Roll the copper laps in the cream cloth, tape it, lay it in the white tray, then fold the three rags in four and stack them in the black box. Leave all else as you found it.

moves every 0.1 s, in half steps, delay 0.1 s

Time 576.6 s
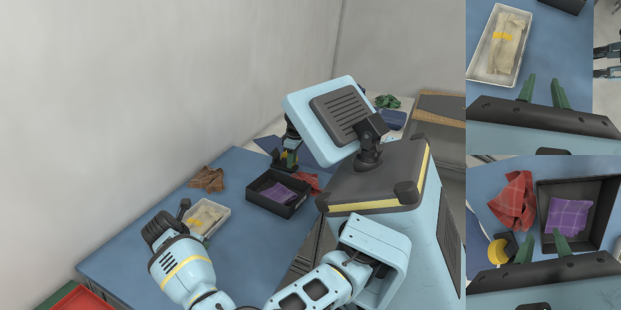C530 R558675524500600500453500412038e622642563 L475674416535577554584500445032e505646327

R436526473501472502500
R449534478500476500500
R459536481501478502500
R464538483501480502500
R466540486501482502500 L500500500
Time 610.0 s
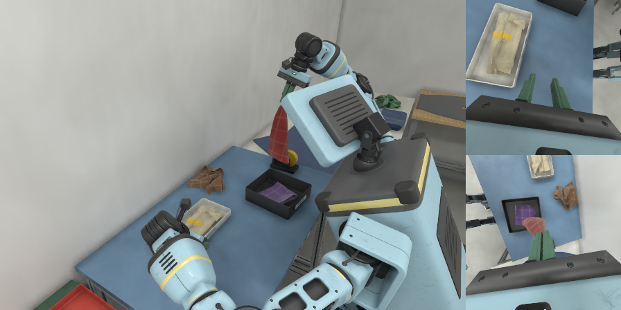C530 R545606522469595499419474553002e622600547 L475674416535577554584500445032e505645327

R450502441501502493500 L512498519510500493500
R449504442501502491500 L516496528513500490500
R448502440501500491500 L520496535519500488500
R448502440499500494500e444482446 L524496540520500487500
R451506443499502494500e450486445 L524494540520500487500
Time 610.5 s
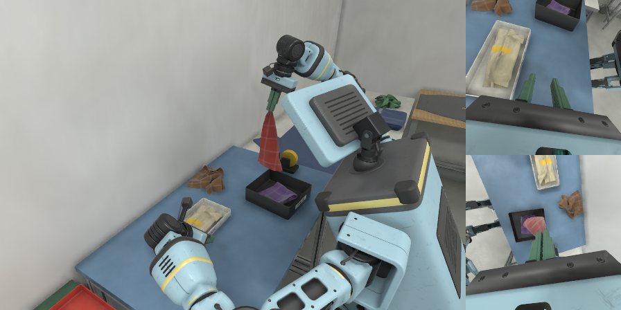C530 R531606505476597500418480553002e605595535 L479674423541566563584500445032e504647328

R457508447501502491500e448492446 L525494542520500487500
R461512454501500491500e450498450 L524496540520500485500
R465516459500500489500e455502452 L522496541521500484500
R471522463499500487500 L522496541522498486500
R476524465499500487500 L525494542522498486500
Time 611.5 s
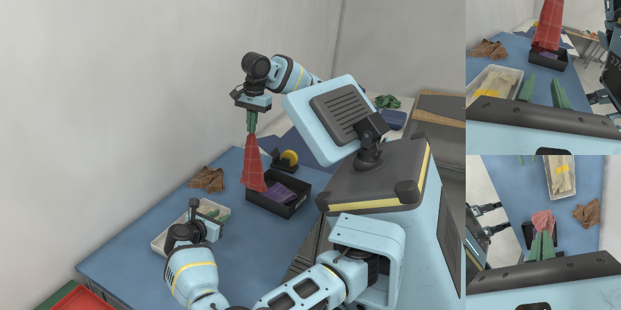C530 R515616483497600500416498554002e582595508 L491671445553526581584500445032e501654333

R492508491500500496500 L508498514507500495500e499520507
L503496507504500498500
R499502498
hold
hold
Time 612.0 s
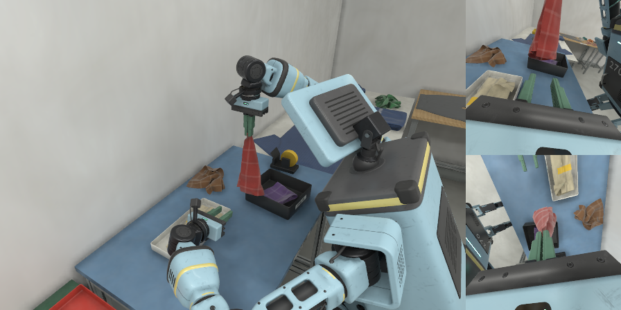C530 R513618481500600500416500555002e579597504 L493671448553521582584500445032e501659335

hold
hold
hold
hold
hold
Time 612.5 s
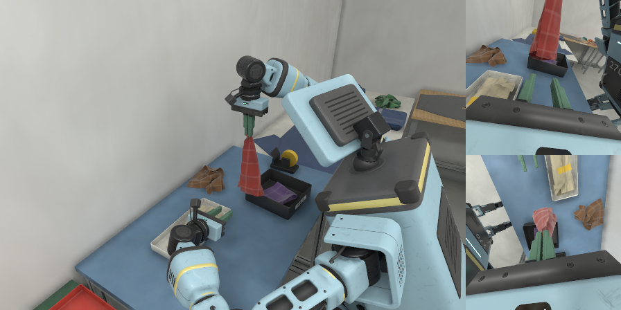C530 R513618481500600500416500555002e579597504 L493671448553521582584500445032e501659335

hold
hold
hold
hold
hold
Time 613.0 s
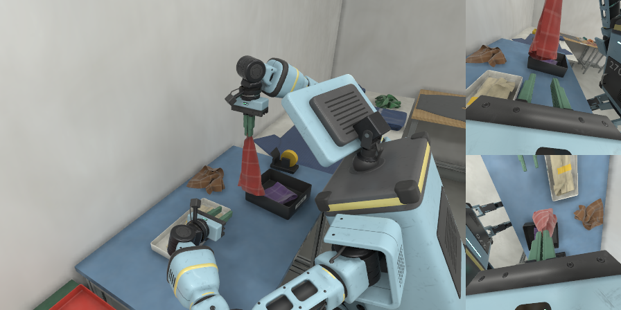C530 R513618481500600500416500555002e579597504 L493671448553521582584500445032e501659335

hold
hold
hold
hold
hold
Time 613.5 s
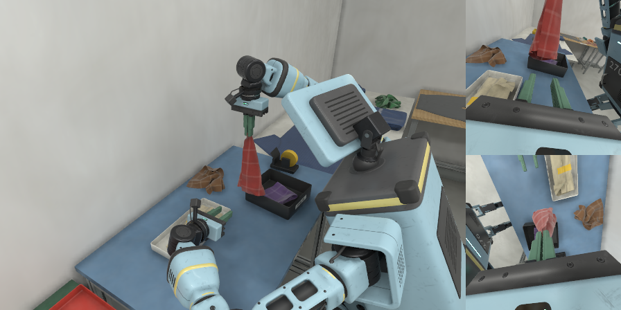C530 R513618481500600500416500555002e579597504 L493671448553521582584500445032e501659335

hold
hold
hold
hold
hold
hold
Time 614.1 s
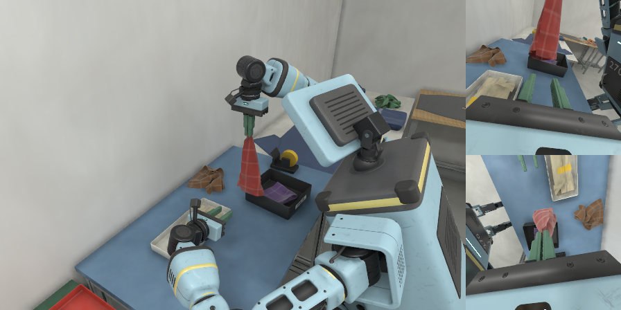C530 R513618481500600500416500555002e579597504 L493671448553521582584500445032e501659335

hold
hold
hold
hold
hold
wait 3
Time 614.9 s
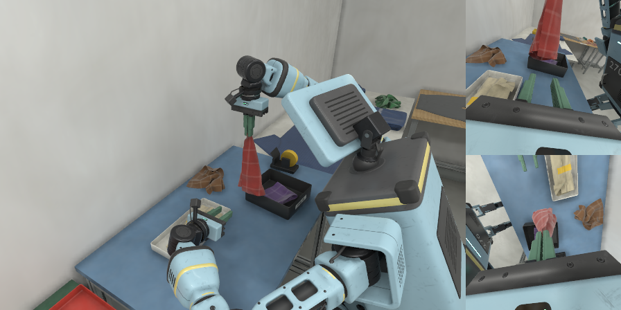C530 R513618481500600500416500555002e579597504 L493671448553521582584500445032e501659335

hold
hold
hold
hold
hold
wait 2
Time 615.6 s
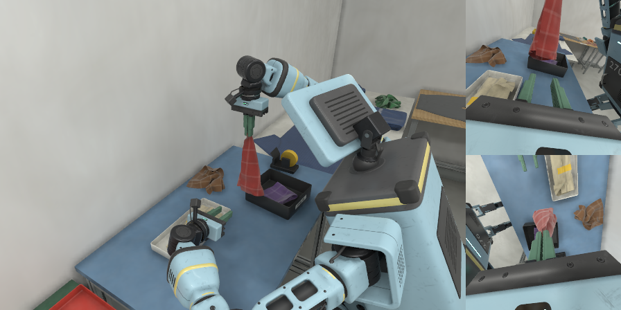C530 R513618481500600500416500555002e579597504 L493671448553521582584500445032e501659335

hold
hold
hold
hold
hold
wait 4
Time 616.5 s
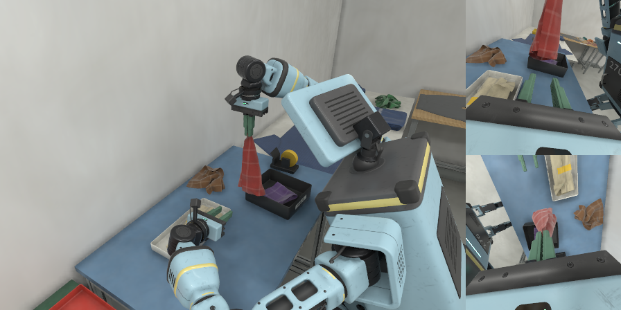C530 R513618481500600500416500555002e579597504 L493671448553521582584500445032e501659335

hold
hold
hold
hold
hold
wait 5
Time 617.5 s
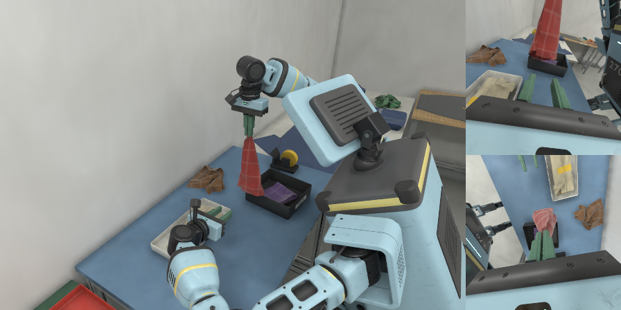C530 R513618481500600500416500555002e579597504 L493671448553521582584500445032e501659335

hold
hold
hold
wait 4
R500498500500498500500
R501496497500494500500
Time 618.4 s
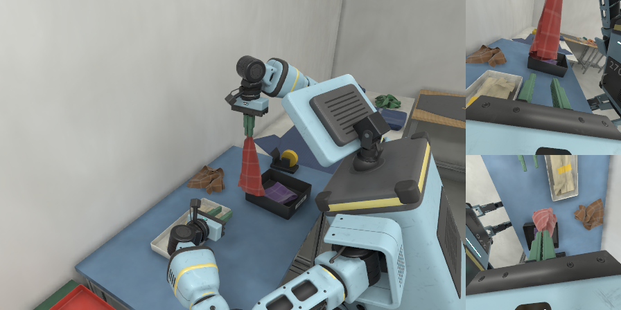C530 R513618481500600500416500555002e579597504 L493671448553521582584500445032e501659335

R501492497502488504500
R501488497502482506500
R500484496503478507500
R500484496503476507500
R498486496502474506500
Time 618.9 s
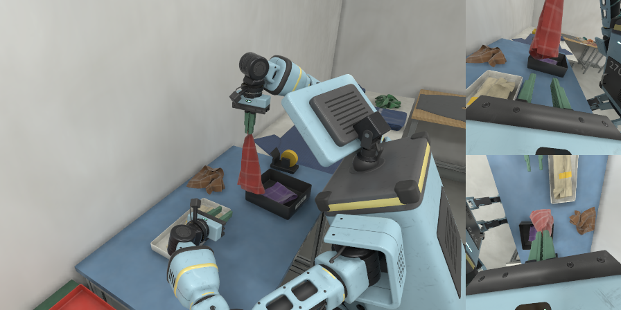C530 R513614480495600502409495541002e580596504 L493671448553521582584500445032e501659335

R498490496502474506500
R498494496502474504500
R500496496501474502500
R498498496501472502500
R499498498501472502500
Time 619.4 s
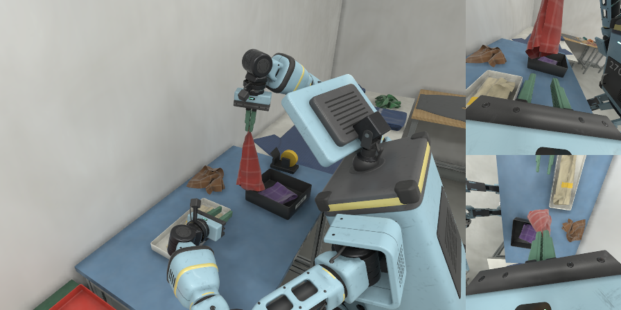C530 R513612479492600501402491517002e580595504 L493671448553521582584500445032e501659335

R499500498500472500500
R499500498500472500500
R499498498500472500500e501498497
R501498497500472500500
R501500497502472499500
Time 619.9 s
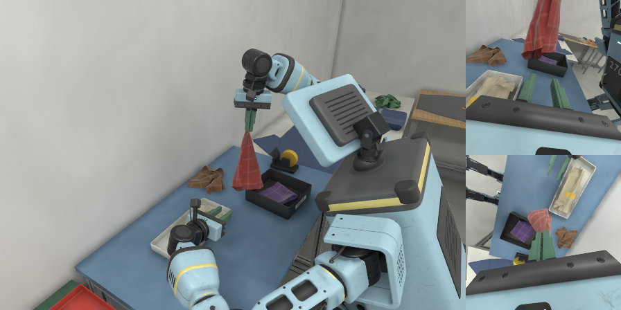C530 R513612478491600499401491491002e580596504 L493671448553521582584500445032e501659335

R499504498501472497500
R499508498500474496500
R500510500502474495500
R500510500502472495500
R500510500502472495500e497502488
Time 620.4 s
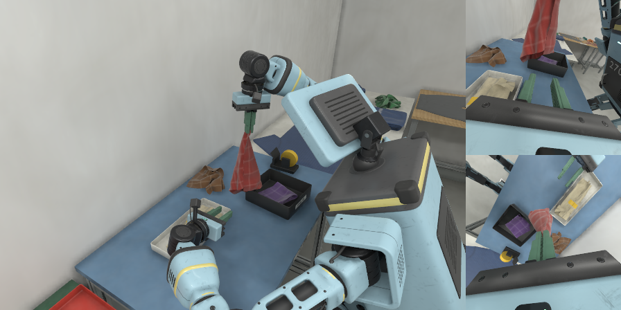C530 R513614478495600498406495465002e578597503 L493671448553521582584500445032e501659335

R500508500502476495500e501496487
R500506500503480497500e499496487
R500504500503486497500
R500504500501492497500
R500502500500496500500 L500500500
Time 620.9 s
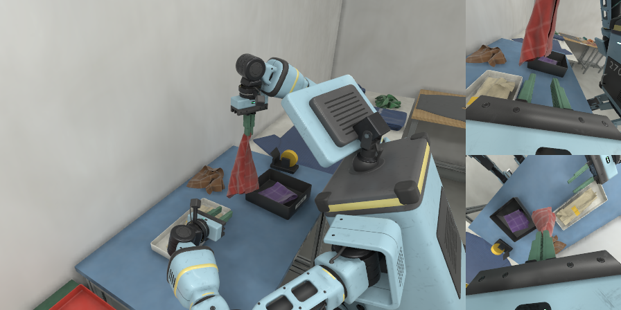C530 R513616478500600500414500448002e577598500 L493671448553521582584500445032e500659335

hold
hold
hold
hold
hold
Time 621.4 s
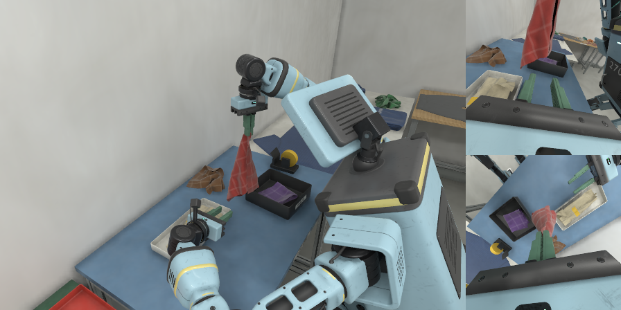C530 R513616478500600500415500447002e577598500 L493671447553521582584500445032e501659335

hold
hold
hold
hold
hold
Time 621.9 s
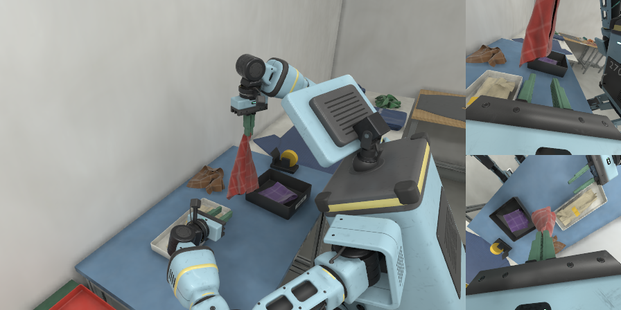C530 R513616478500600500415500447002e577598500 L493671447553521582584500445032e501659335

hold
hold
hold
hold
hold
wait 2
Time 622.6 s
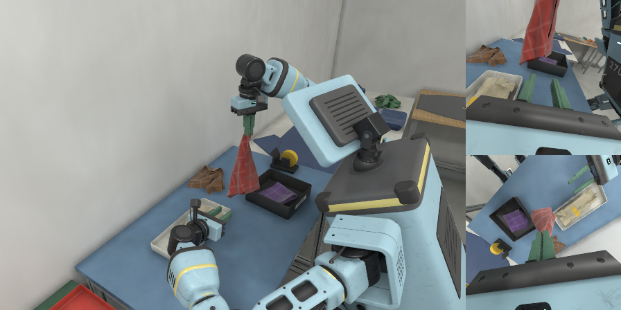C530 R513616478500600500415500447002e577598500 L493671448553521582584500445032e501659335

hold
hold
hold
hold
hold
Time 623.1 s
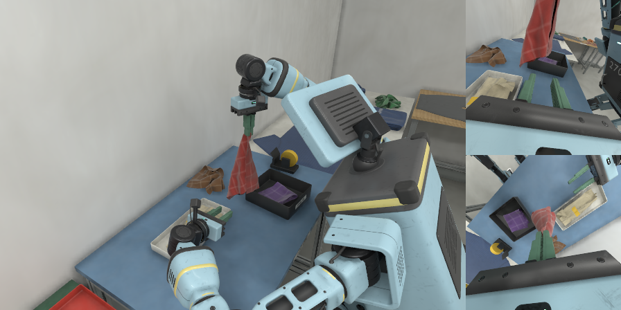C530 R513616478500600500415500447002e577598500 L493671448553521582584500445032e501659335

hold
hold
hold
hold
hold
hold
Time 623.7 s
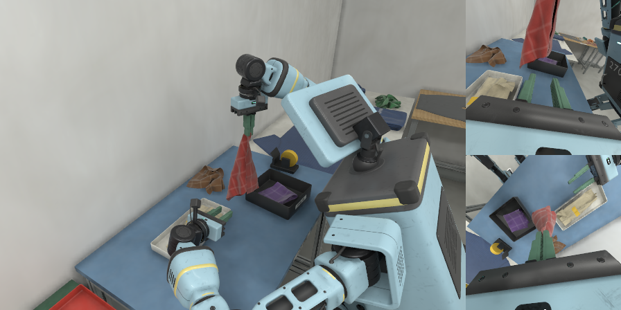C530 R513616478500600500415500447002e577598500 L493671448553521582584500445032e501659335

hold
hold
hold
hold
hold
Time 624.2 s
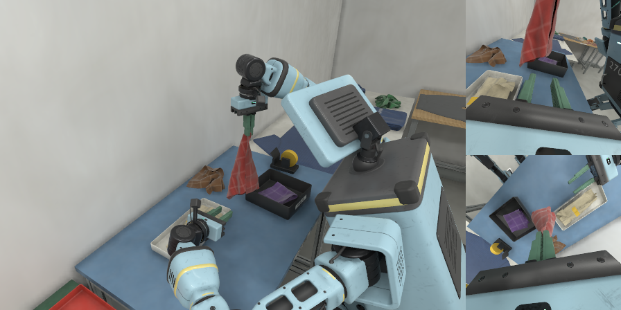C530 R513616478500600500415500447002e577598500 L493671448553521582584500445032e501659335

hold
hold
hold
hold
hold
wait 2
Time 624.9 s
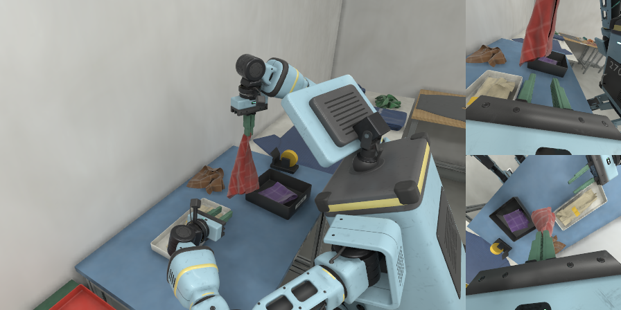C530 R513616478500600500415500447002e577598500 L493671448553521582584500445032e501659335

hold
hold
hold
hold
hold
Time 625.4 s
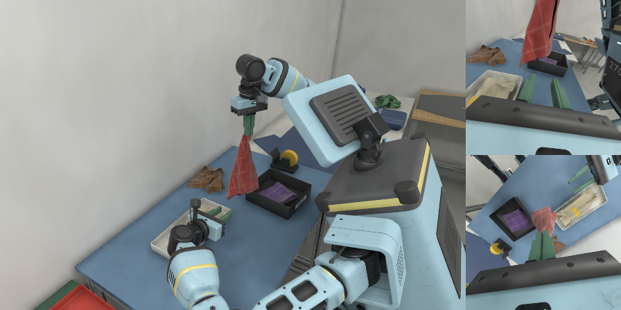C530 R513616478500600500415500447002e577598500 L493671448553521582584500445032e501659335

hold
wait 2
L504502505502500499494
L507502512503502497500
L513504520507504495500e495524518
L516506528510506493500e495538524
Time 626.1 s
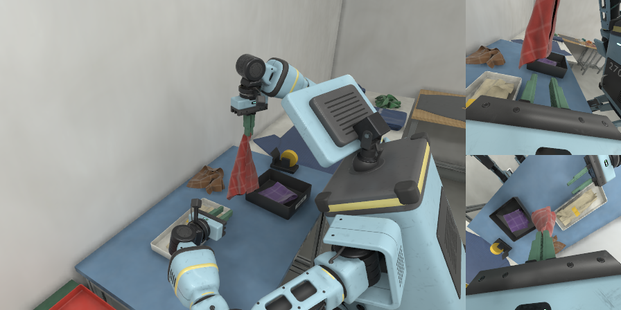C530 R513616478500600500415500447002e577598500 L494671449555519582583500445026e500660335

L521508533509506492500e495542528
L521508534511506491500e496542530
L521508534511506491500e497546534
L520506535512506493500e500548535
L519506533512506493500e502548534
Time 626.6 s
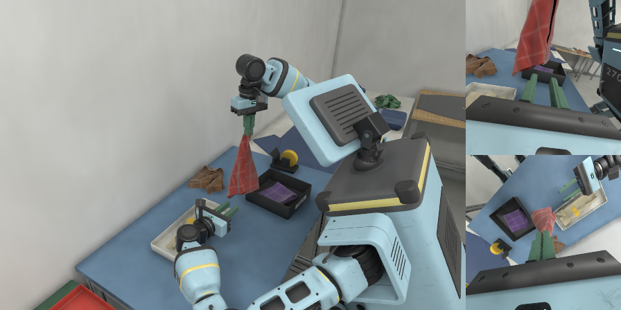C530 R513616478500600500415500447002e577597500 L499673458560506580580499440026e499671343

L519506529509504492500e503546533
L514506522507504495500e507538525
L509504516505502496500e506526519
hold
hold
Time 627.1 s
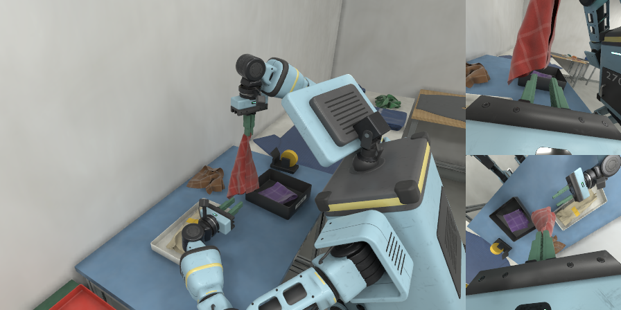C530 R513616478500600500415500447002e577597500 L503675465563497578578499437026e500682351

hold
hold
hold
hold
hold
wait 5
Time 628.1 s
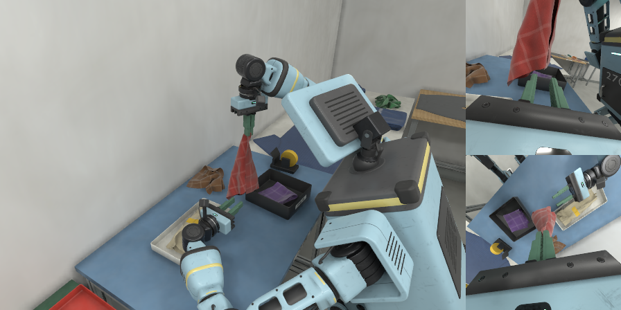C530 R513616478500600500415500447002e577597501 L503675465563497578578500437026e500682351

hold
hold
hold
hold
hold
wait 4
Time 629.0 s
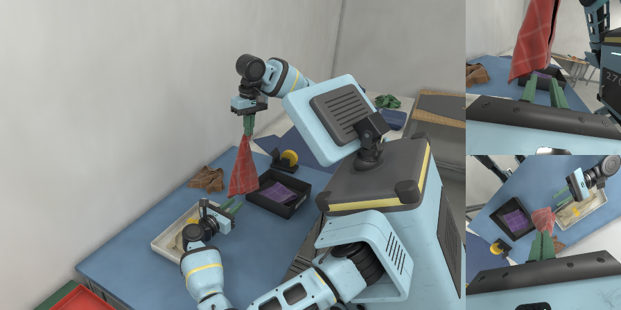C530 R513616478500600500415500447002e577597501 L503675465563497578578500437026e500682351

hold
hold
hold
hold
hold
R500498500 L503500501502496499496
